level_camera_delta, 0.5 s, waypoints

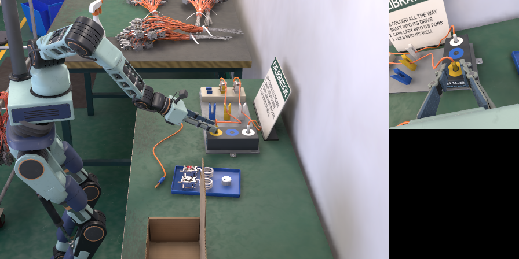R 72 996 1718, 84 50 18, 20 1 -98, 30. Base. Camera 1887, 1 51 86, 100 -2 0

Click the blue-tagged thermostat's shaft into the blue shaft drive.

R440448500496503521521 B500500500
